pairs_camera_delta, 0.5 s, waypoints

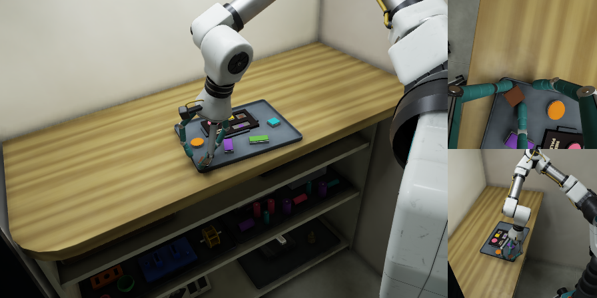R -58 20 891, -23 70 68, -17 -71 68, 36, tips 0 -24 199, 21 12 200, -21 12 200. Base. Camera 577, -8 -79 -61

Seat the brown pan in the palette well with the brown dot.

position x=+0 y=+0 z=+0 grip=-24 thumb thumb_x=+0 thumb_y=+6 thumb_z=-1 index index_x=-8 index_y=-4 index_z=-1 middle middle_x=+7 middle_y=-4 middle_z=-1 | base forward=+0 left=+0 turn_left=+0.0
